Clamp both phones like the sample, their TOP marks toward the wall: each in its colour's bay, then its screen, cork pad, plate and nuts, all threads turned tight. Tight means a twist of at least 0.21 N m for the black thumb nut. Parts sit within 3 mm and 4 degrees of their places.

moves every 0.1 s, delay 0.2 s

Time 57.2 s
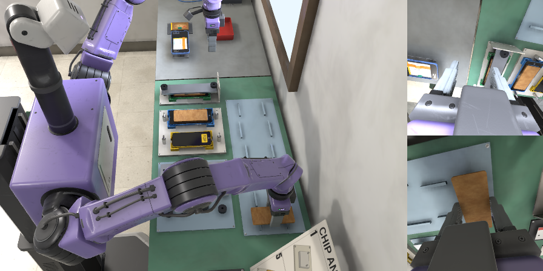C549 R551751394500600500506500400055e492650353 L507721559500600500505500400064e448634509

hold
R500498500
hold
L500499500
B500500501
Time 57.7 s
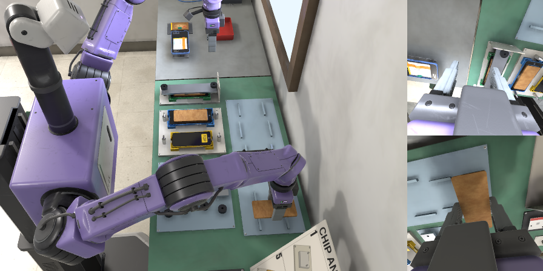C549 R551745394500600500506500400055e491648352 L507721559500600500505500400064e448634509

B496500510
B489500528
R499500501 L498500501 B481499549
L494499502 B476498566
R496497504 B474498572
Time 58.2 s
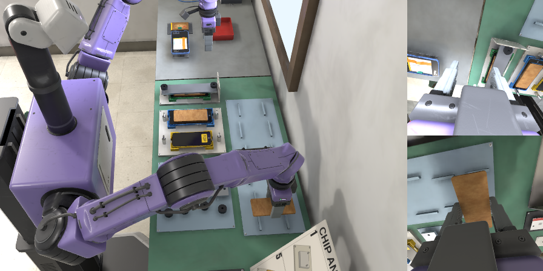C549 R548745401499600500511500401055e489648356 L496721563499600500511500401064e439634510

L496500501500499500500 B475498569
B479498557
L503499498 B487499539
R502502497 L504499498500500500500
R503502498
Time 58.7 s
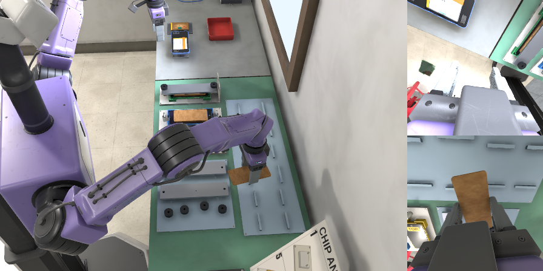C549 R533744428500600500530500405055e486648373 L450721577500600500531500405064e406634513

R503502498 L505501500
hold
hold
hold
hold
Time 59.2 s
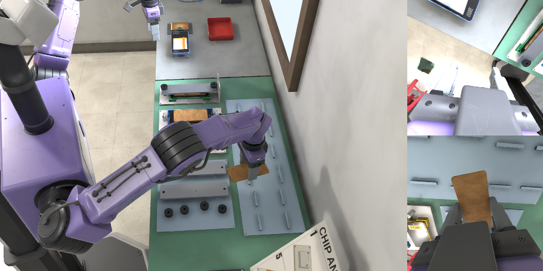C549 R534745428500600500531500405055e486648373 L450721577500600500531500405064e406634513

hold
L501500499
hold
hold
hold
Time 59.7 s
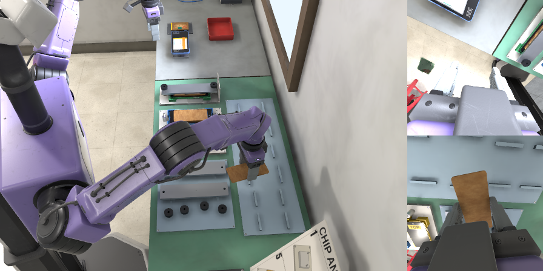C549 R534745428500600500531500405055e486648373 L450721577500600500531500405064e406634513

R494500506
R487500513500501500500
R474499526500503500500
R463499537500505500500
R453499546500507500500
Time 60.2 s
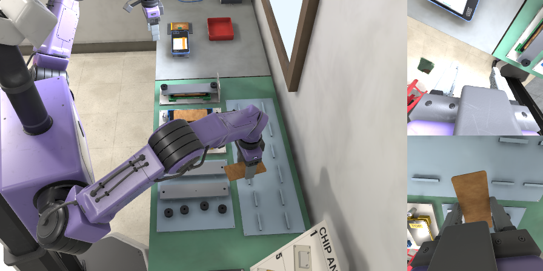C549 R530745432500600500529500404055e485647375 L450721577500600500531500405064e406634513

R448499551500509500500
R447499553500511500500e480502530
R446499553501511500500e489509524
R446500553501511501500e496517519
R448502551501510501500e498522519
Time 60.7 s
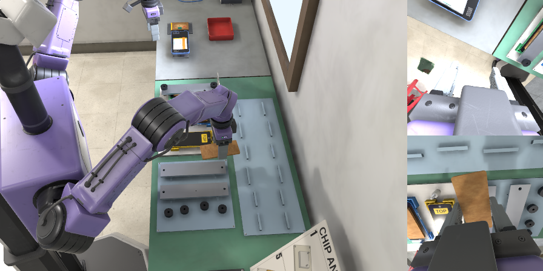C549 R508744453500600499516499401055e476647389 L450721577500600500531500405064e406634513

R455511545500508501500e500529520
R464521535e502532518
R478527521e505530512
R490525510e506524505
R498516502e506515501
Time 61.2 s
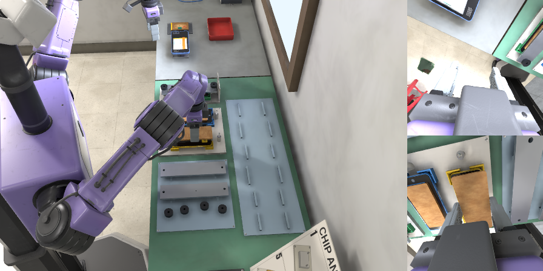C549 R489750471500600499506499400055e475659397 L450721577500600500531500405064e406634513

Re504507498
hold
hold
hold
R501503500
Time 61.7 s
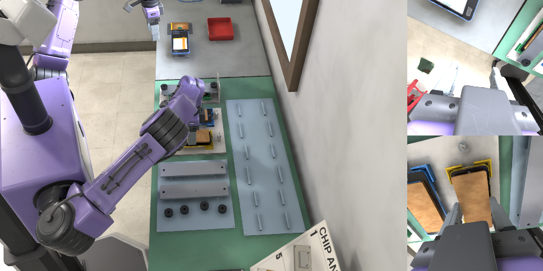C549 R489754472500600500506500400055e477663397 L450721577500600500531500405064e406634513

R501506499501500499500e505505497
R500507499e505506498
R500506499e505506498
R500503500500501500500e503505499
R500501500
hold
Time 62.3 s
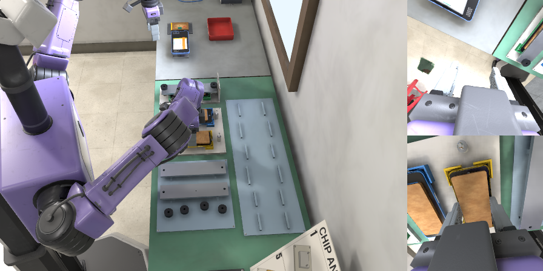C549 R489756472500600500506500400055e479665396 L450721577500600500531500405064e406634513

hold
hold
R500500500500500500510 L502501492500500500497
R500498500500500500508 L504503482
R500492500 L508505465
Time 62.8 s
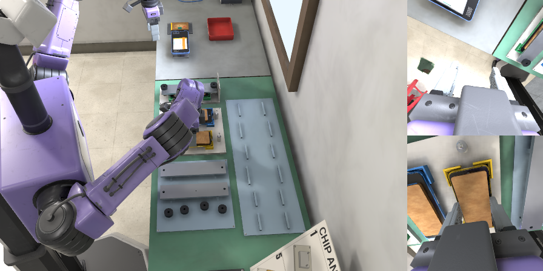C549 R489756472500600500505500400065e479665396 L450721576500600500531500405061e406633513

R500481499 L511507450500501500500
R500465499 L514509437500502500500
R500450497 L515511430500504500500
R501442488e500466480 L515512428500504500500
R502444475e504463469 L515512427500505500500
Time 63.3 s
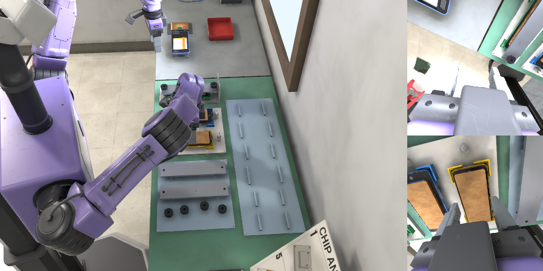C549 R489746472500600500505500400063e478659394 L455725555500600500529500404061e407625503

R504459456e510463455 L515512427499505500500
R506477439e513465445 L516511427499505500500
R508491428e514470438 L516511427499505500500
R508496425e511476435 L517512427499505500500
R508498424e507481434 L516512427499505500500
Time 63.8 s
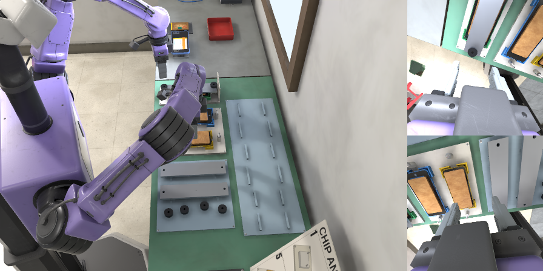C549 R491730453501600501505501400063e482644375 L462730524500600501522501402061e411619488

R507498424e503485433 L516512427499505500500
R507498424e499489432 L516512427500505500500
R507498424e496494431 L516512427499505500500
R507498424e492499430 L517512427499505499500
R507498425e487504429 L517512427499505499500
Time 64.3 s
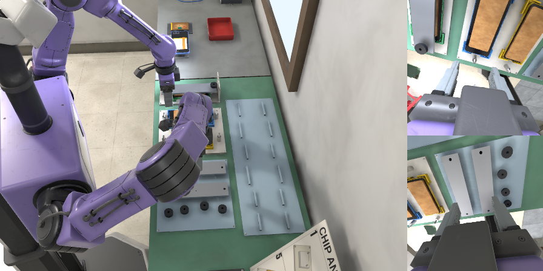C549 R495729421501600501505501400063e483637345 L470736493499600501515501401061e417618473

R507498425e482509428 L517512427499505499500
R507498424e477515427 L517512427499505500500e515509471
R507498424e472522427 L517512427499504500500e517510482
R507498424e468531428 L516514428499503500500e521513492
R506498425e466550427 L515519434e525517497
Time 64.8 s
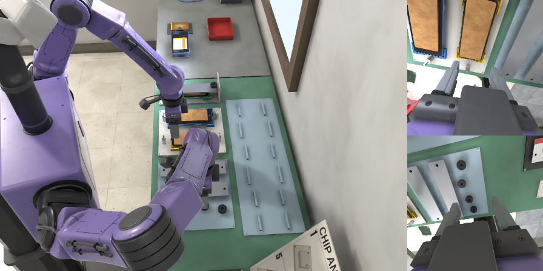C549 R499727388501600501505501400063e475641313 L477741461499600501508501400061e424621459

R506499426e466578428 L514524443499501499500e528521498
R505499430498499501500e467601439 L510527463499501499500e527521501
R506500436 L506524481e521518504
R505501449e474584477 L502516495e513511505
R503501464e481554491 L501508500
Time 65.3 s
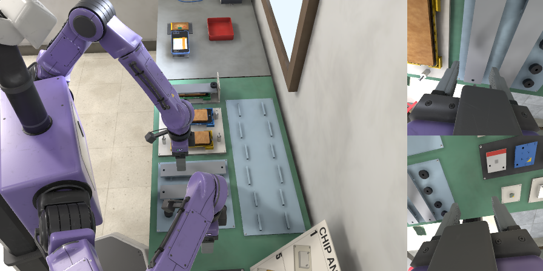C549 R502726357500600502506502400063e461676283 L482751440500600501505501400061e435629458

R501501480e488524495
R500500490
hold
hold
hold
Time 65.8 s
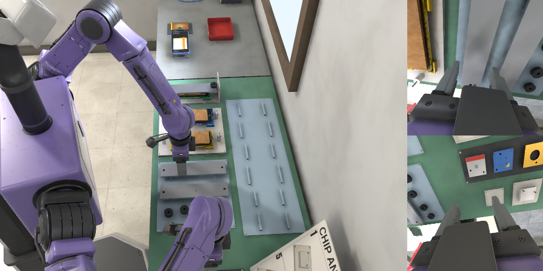C549 R503726348500600500506500400063e455690281 L482753440500600500505500400061e436631459

L506502501
L513506501
L521512501e517516505
L525516501e520521508
L520517501e518519507
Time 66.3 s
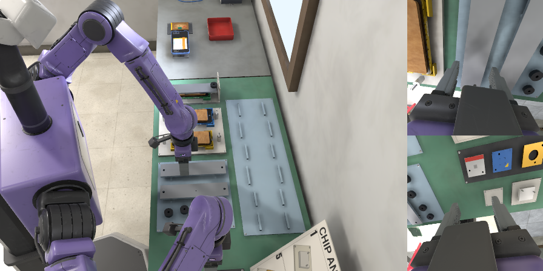C549 R503726347500600500506500400063e456690281 L486755440500600500505500400061e439633460

L512514501
L503508501
R499500500
L499501500
L500501500500500500481
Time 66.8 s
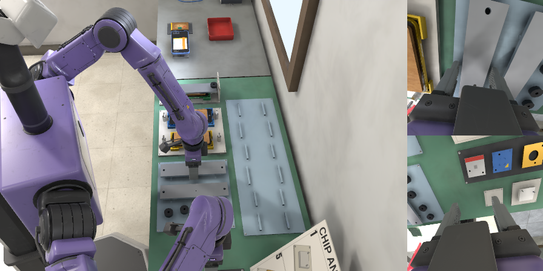C549 R503726348500600500506500400063e456689281 L491760440500600500505500400061e444639461

hold
hold
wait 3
L500490500
L500479501
L500462509
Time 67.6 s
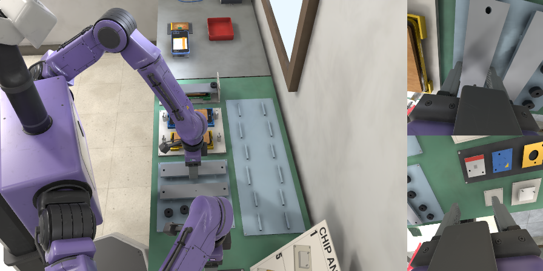C549 R503726348500600500506500400063e456689281 L491760440500600500505500400050e444639461

L499452520
L498460542
L497476561
L496492576
L497497580
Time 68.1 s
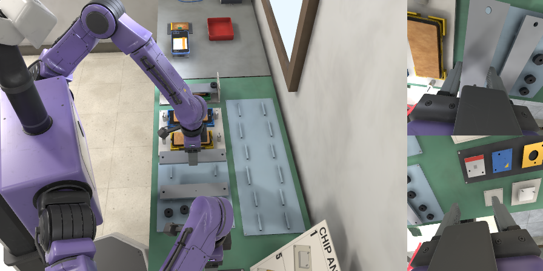C549 R503726347500600500506500400063e456689281 L490745449500600500505500400050e435629471

L496499581e485503548
L495500579e485506547
L496501575
L496504568
L498510548
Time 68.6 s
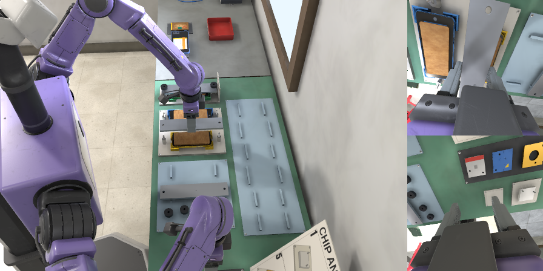C549 R503726348500600500506500400063e456690281 L488744483500600499505499400050e428631492

L499514527
L500512510
hold
hold
hold
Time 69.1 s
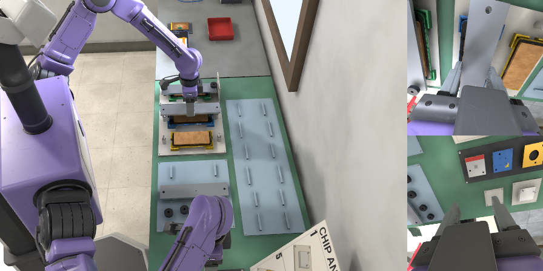C549 R503726348500600500506500400063e456689281 L488749499500600500505500400050e428634498

hold
L500500500
L500503499
L500505499
L500506500
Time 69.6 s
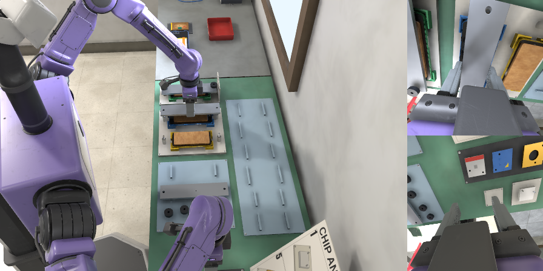C549 R503726348500600500506500400063e456689281 L488749499500600500505500400050e428635498

L500506500
L500507500
L499507500
L500506500
L500506500
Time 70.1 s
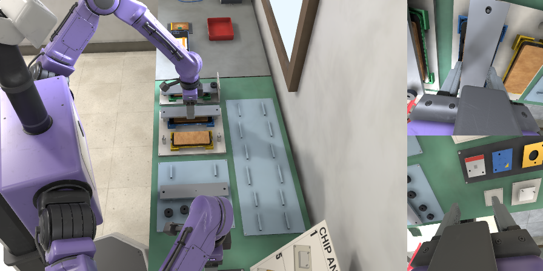C549 R503726348500600500506500400063e456689281 L488752499500600500505500400050e430636498

L500506500
hold
hold
hold
L500500500500500500510
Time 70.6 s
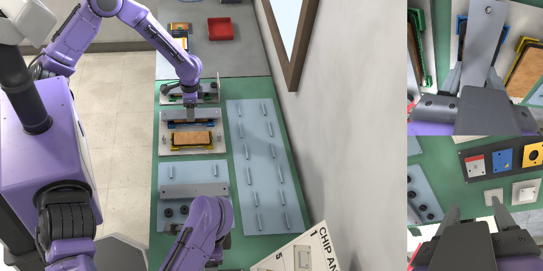C549 R503726348500600500506500400063e456689281 L488755499500600500505500400050e431637498

L500500500500500500507
hold
hold
L500499500
L500493500
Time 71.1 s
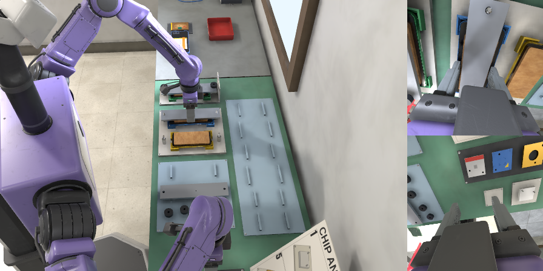C549 R503726348500600500506500400063e456689281 L488755499500600500505500400057e431638498

L499485499
L499476488
L498471474
L497476454
L496486439
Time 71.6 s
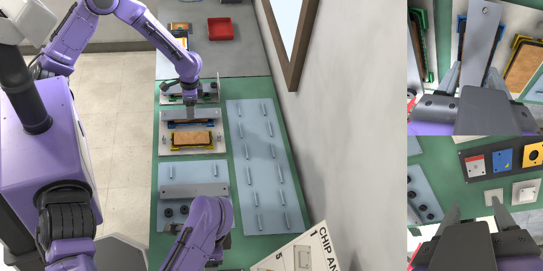C549 R503726348500600500506500400063e456689281 L487748496500600500506500400057e428633496

L495495429e506489464
L495499428e508492464
L496500447e505499484
L497500471e503505509
Le500513532
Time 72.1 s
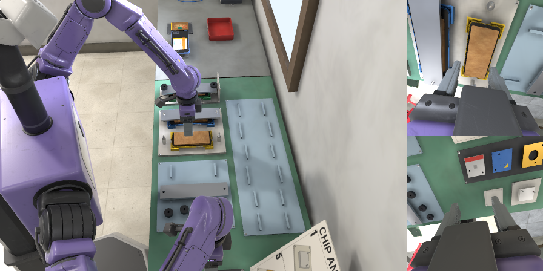C549 R503726347500600500506500400063e456689281 L486744468500600501505501400057e430628481

L500501500e499517542
Le498522544
L500500491500500500504e501520533
L499499468e508511505
L497499444500500500500e516501477
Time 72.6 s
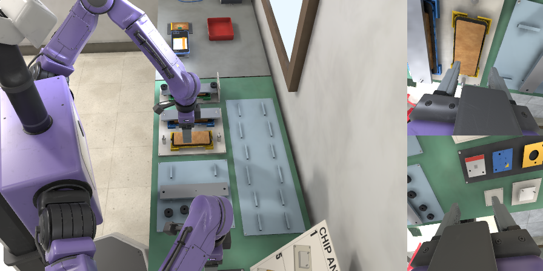C549 R503726348500600500506500400063e456690281 L486745466500600500506500400059e430635496

L496500430e520496458
L495500425e520496453
L495500425e518499451
L494504429e517503452
L495511437e518510457
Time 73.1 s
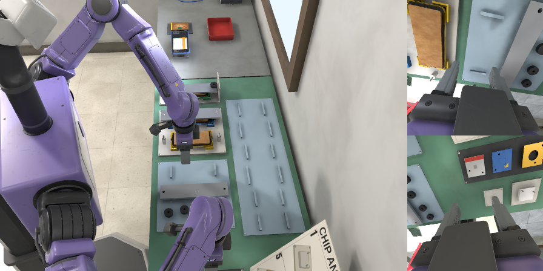C549 R503726347500600500506500400063e456689281 L484744438500600501505501400061e438635481

L496519450e518515466
L498523470e516516478
L499521487e511512488
L500513499
L500506501
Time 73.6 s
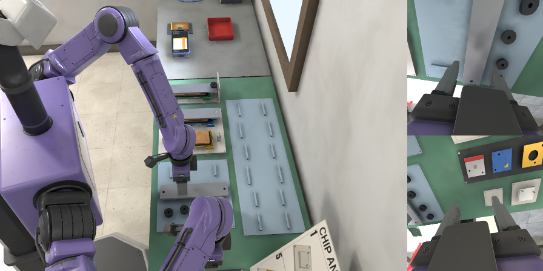C549 R503726347500600500506500400063e456689281 L483751418500600501505501400061e445640467

hold
hold
hold
L506503501
L513506501
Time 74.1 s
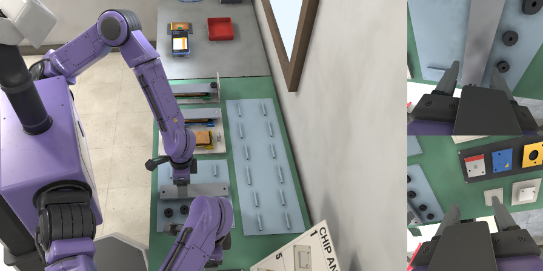C549 R503726347500600500506500400063e456689281 L483753419500600500505500400061e446641467

L521512501
L524516501
L520517502
L511514501
L504508500
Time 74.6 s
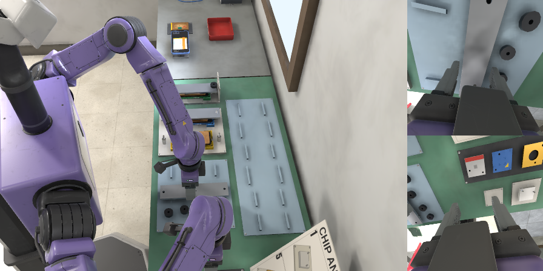C549 R503726348500600500506500400063e456689281 L491758419499600500506500400061e450647466

hold
hold
L500500500500500499481
hold
hold
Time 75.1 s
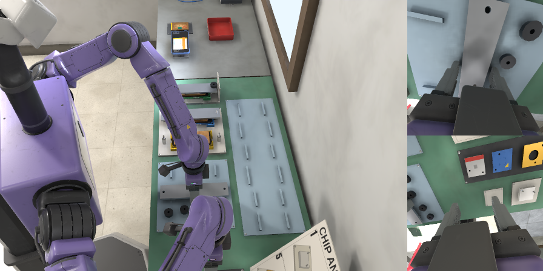C549 R503726348500600500506500400063e456689281 L492760419500600500505500400060e451649465

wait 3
L500492501500500500490
L500482501
L500465505e488482515
L499454514e483477523
L498459534e480477535
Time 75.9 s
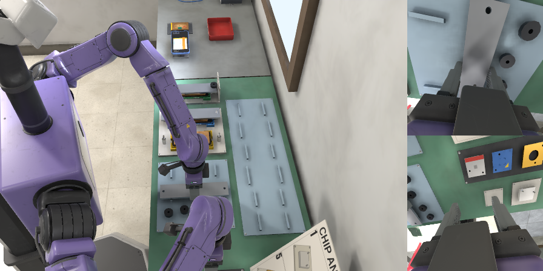C549 R503726348500600500506500400063e456689281 L492757419500600500505500400050e449646467

L497473555e479482543
L497488569e480489549
L497496575e479494550
L496499575e478498549
L496500575e476501547
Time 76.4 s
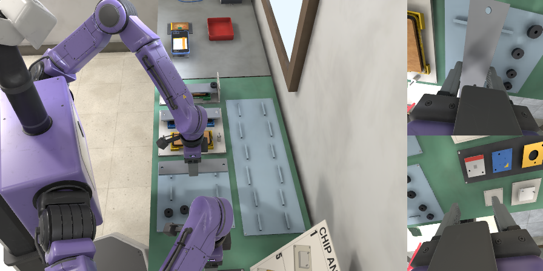C549 R503726348500600500506500400063e456690281 L491744438501600500505500400050e440638485

L496502570e477504543
L496505562e480507536
L497511543
L499514524
L500511508
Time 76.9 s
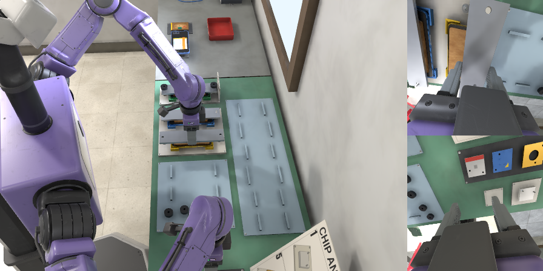C549 R503726348500600500506500400063e456690281 L489745468500600499505499400050e430640503

hold
hold
hold
hold
L500501500
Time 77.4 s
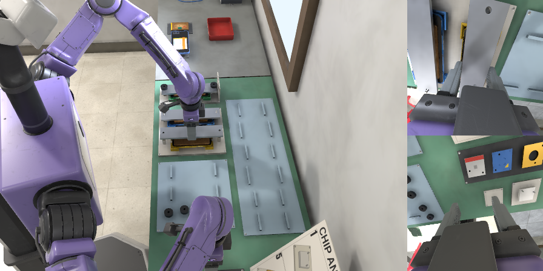C549 R503726348500600500506500400063e456690281 L489749472500600500505500400050e431642503

L500503500
L500505500
L499506500500499499500
L499507500
L499507500
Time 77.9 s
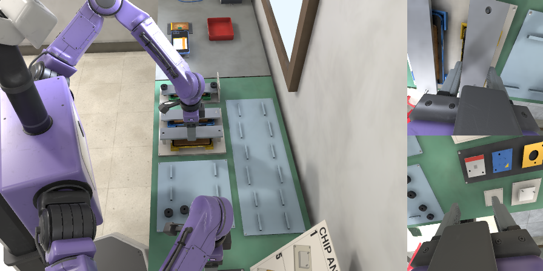C549 R503726348500600500506500400063e456689281 L489750472500600500505500400050e432642503

L500506500
L500506500
L500506500
L499506500
L500504500
